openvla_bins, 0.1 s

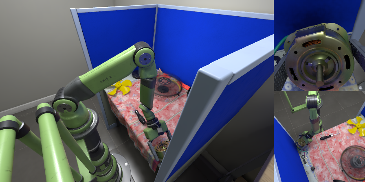R 137 295 565, 39 92 -2, -84 35 -42, 100. Camera 646, 0 -76 -65

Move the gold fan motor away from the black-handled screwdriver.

128 129 128 129 128 129 255
